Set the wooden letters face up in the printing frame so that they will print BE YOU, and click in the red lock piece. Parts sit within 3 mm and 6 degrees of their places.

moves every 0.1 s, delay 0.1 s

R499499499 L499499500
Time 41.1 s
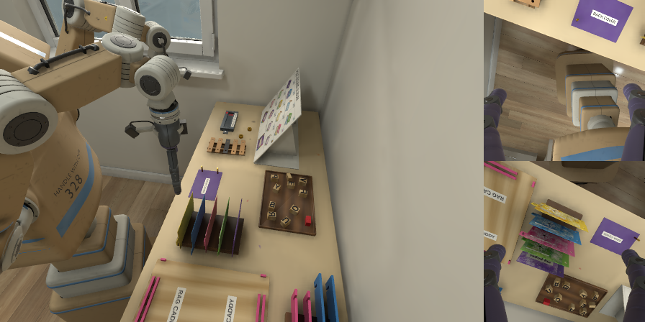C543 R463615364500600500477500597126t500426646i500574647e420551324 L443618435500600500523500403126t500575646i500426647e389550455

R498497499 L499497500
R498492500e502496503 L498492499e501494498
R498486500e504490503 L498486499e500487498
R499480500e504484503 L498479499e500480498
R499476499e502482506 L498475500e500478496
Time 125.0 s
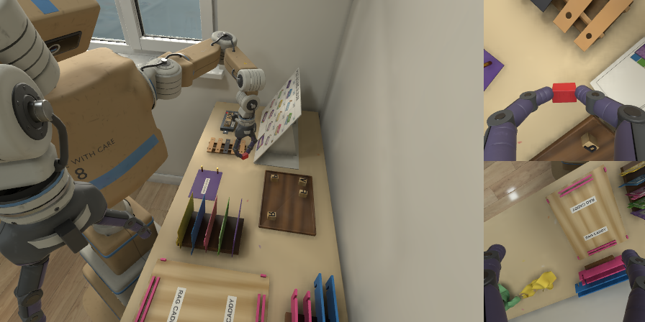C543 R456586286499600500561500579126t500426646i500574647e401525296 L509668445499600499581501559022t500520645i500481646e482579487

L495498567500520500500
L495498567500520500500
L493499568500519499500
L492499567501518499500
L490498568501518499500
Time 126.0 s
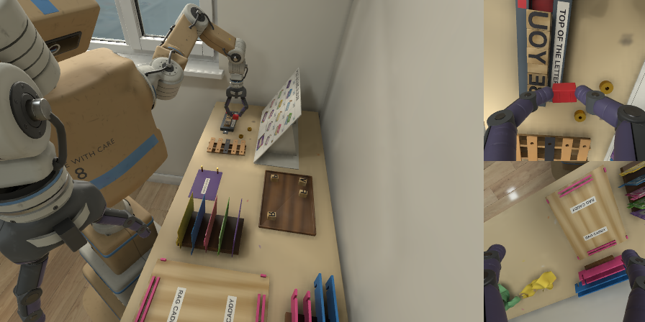C543 R455586286500600500561500579126t500426646i500574647e401525296 L499668514500600499600500500022t500520645i500481646e459565493

L488498545501508500500
L490502537501506500500
L492508528501504500500
R498499500 L494512516501503499500
L496514505
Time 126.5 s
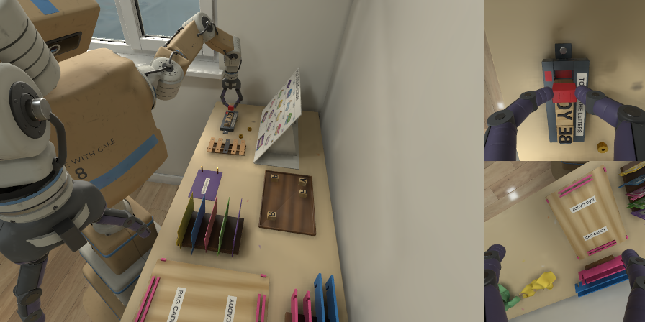C543 R455586286500600500561500579126t500426646i500574647e401525296 L493669535500600499599500487022t500520645i500481646e464571493

L497511499
hold
hold
L499498499
hold
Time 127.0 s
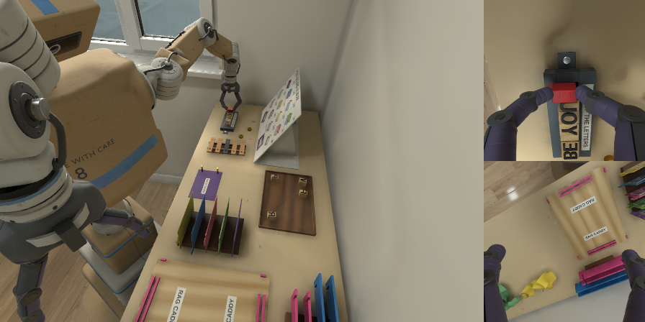C543 R455586286500600500561500579126t500426646i500574647e401525296 L492674537501600500599499485022t500520645i500481646e465574493

L500498499
L502498498501499501500
L502499497502499501500
L501500497
L499501498
L499503499
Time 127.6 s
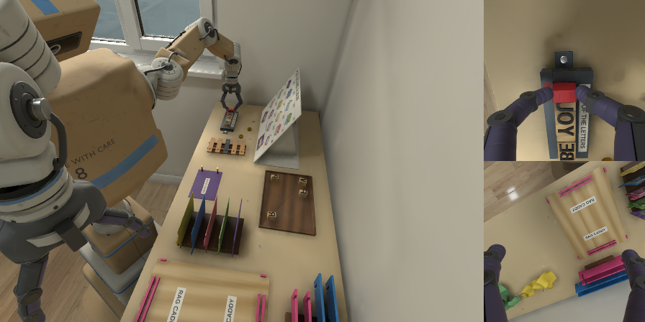C543 R456586286500600500561500579126t500426646i500574647e401525296 L493674536499600502599501486022t500520645i500481646e465574493

L499504499
L499504499
L498503499
hold
hold
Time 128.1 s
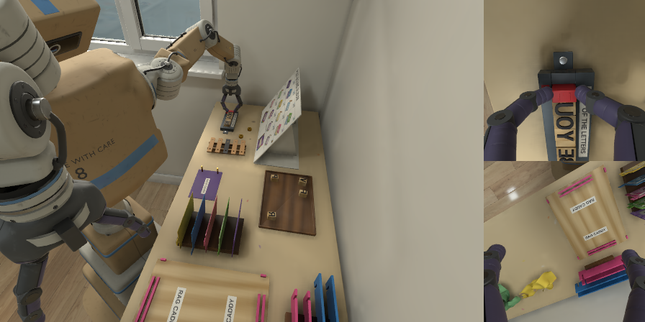C543 R455586286500600500561500579126t500426646i500574647e401525296 L493677536499600502599501486022t500520645i500481646e466576493

hold
hold
hold
L500499498
hold
hold
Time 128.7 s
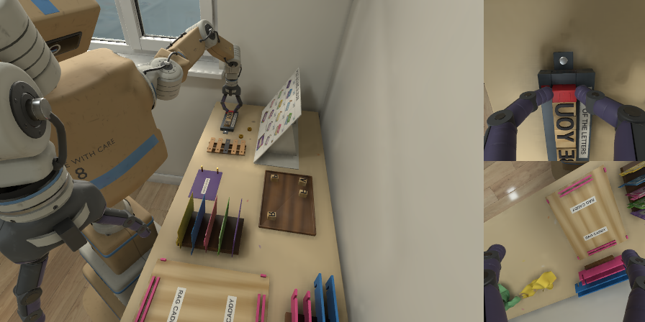C543 R455586286500600500561500579126t500426646i500574647e401525296 L493677536499600502599501486022t500520645i500481646e466576493

hold
Lt500494498i500510497
Lt500501500i500501500
Lt500502500i500498500
Lt500503500i500497500
hold
Lt500501500
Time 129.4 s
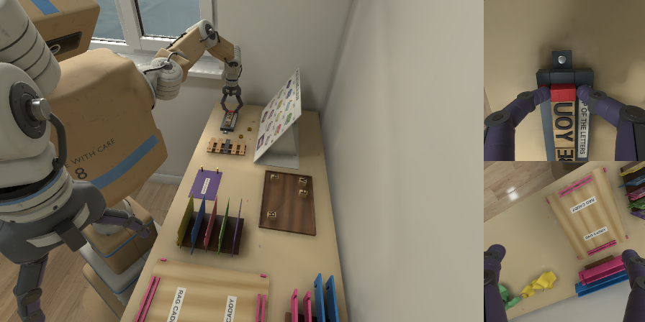C543 R455586286500600500561500579126t500426646i500574647e401525296 L494677535499600502599501486028t500522645i500477647e466576493

L499494499499500500500
L498487499498501500500
L498486499498501499500
L498491499t500501500
Li500499500
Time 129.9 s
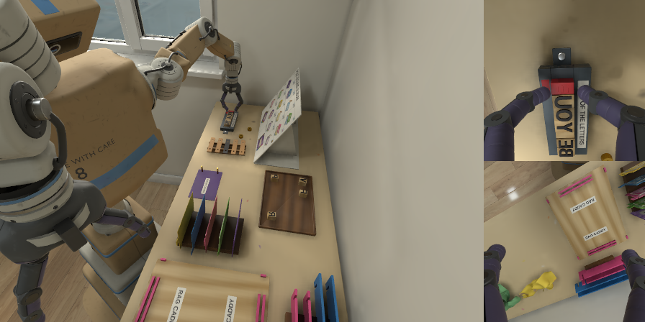C543 R455586286500600500561500579126t500426646i500574647e401525296 L494674535500600500599500485029t500523645i500477646e466574493

hold
Lt500501501
Lt500496501i500505500
Li500505500
Lt500495500i500505500
Lt500494500i500505500
Lt500494500i500505500
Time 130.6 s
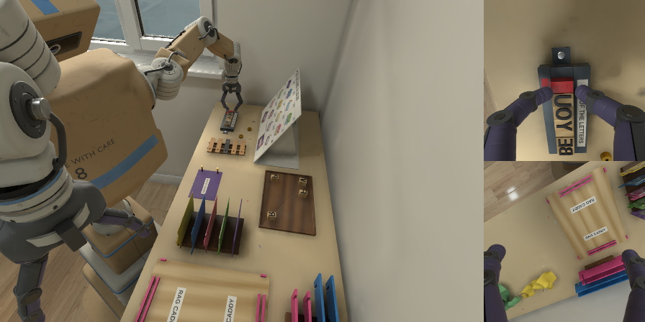C543 R455586286500600500561500579126t500426646i500574647e401525296 L494674535500600500599500485023t500520646i500480647e465573493

Lt500494500i500505500
Lt500494500i500505500
Lt500494500i500505500
Lt500494500i500505500
Lt500494500i500505500
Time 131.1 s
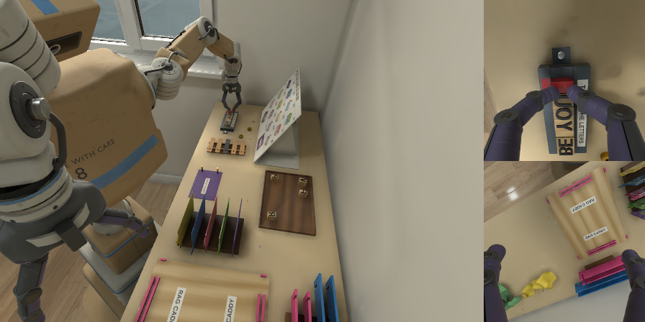C543 R455586286500600500561500579126t500426646i500574647e401525296 L494674535500600500599500485006t500510646i500487647e465573493

Li500505500
Li500505500
L498498500t500497498i500504498
L497499501t500496498i500506497
L496500501i500506497
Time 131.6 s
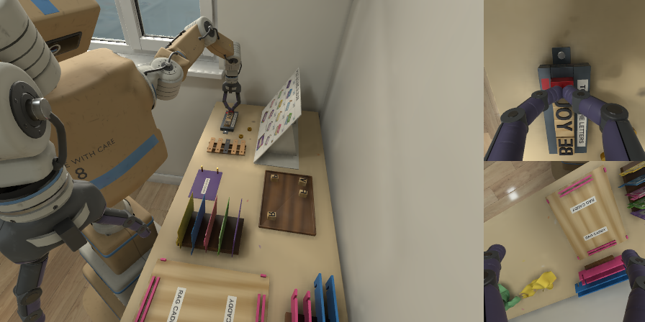C543 R455586286500600500561500579126t500426646i500574647e401525296 L494674535500600500599500485000t500505646i500492647e465573493

L498502500
L499503500
L499505499
L499508499t500492496i500512495
L499510500t500488494i500519491
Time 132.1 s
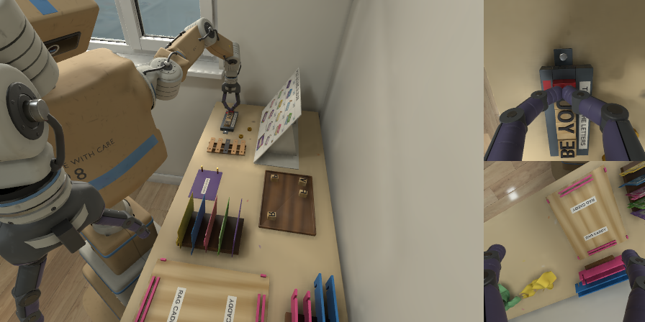C543 R455586286500600500561500579126t500426646i500574647e401525296 L493675535501600500599499486000t500505646i500492646e465574493

L499511500t500487493i500520490
L498510500
Lt500488494
hold
hold
L498493500t500492496i500515493e499496500
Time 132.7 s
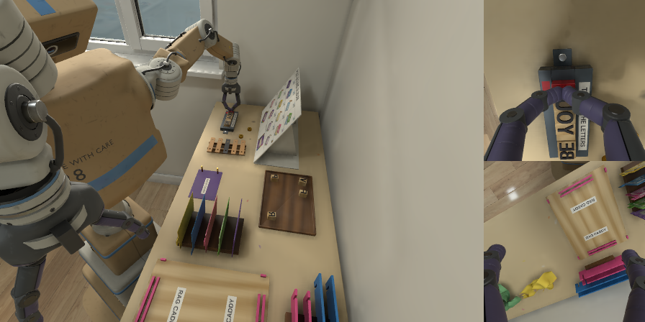C543 R455586286500600500561500579126t500426646i500574647e401525297 L493675535501600500599499485000t500504645i500493645e466575493

L498476500t500508501i500497500e496484499
L498461500t500527502i500476502e494475498
L498455498t500530501i500469501e495473496
L498457497t500524500
L498463498
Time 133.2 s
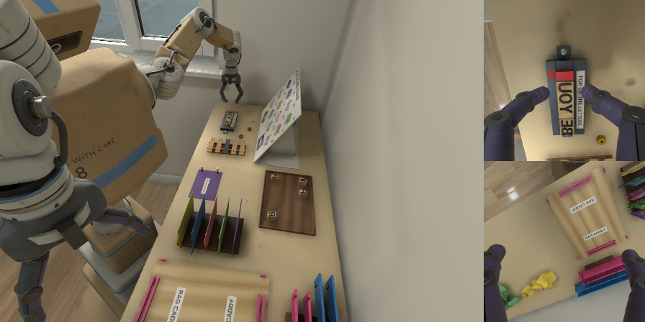C543 R455586286500600500561500579126t500426646i500574647e401525296 L493661536500600500599500485044t500531647i500471647e463566492

L499469500
L499476500
L499485500
hold
hold
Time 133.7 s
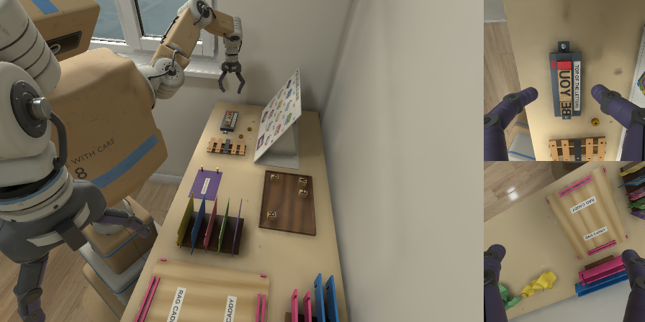C543 R455586286500600500561500579126t500426646i500574647e401525296 L493649535500600500599500485059t500538646i500462646e462558490

hold
hold
hold
hold
hold
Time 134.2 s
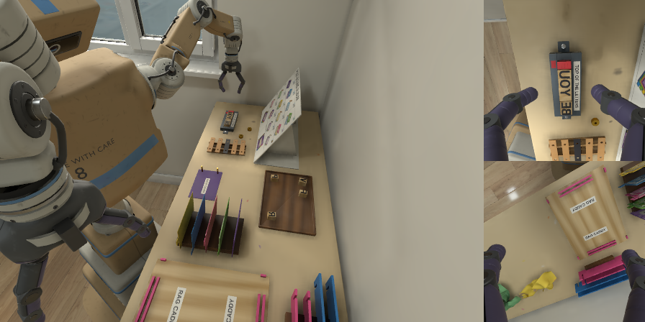C543 R455586286500600500561500579126t500426646i500574647e401525296 L493649535500600500599500485059t500538646i500462646e462558490

hold
hold
hold
hold
hold
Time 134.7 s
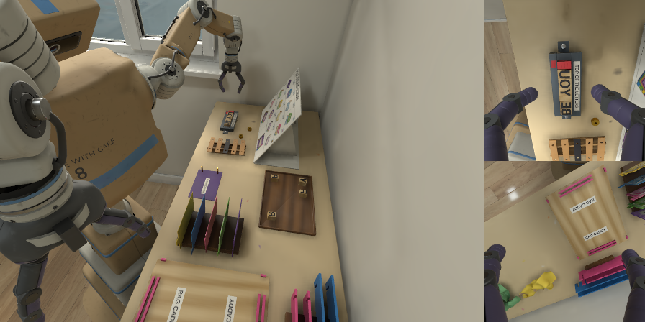C543 R455586286500600500561500579126t500426646i500574647e401525296 L493649535500600500599500485059t500538646i500462646e462558490

done
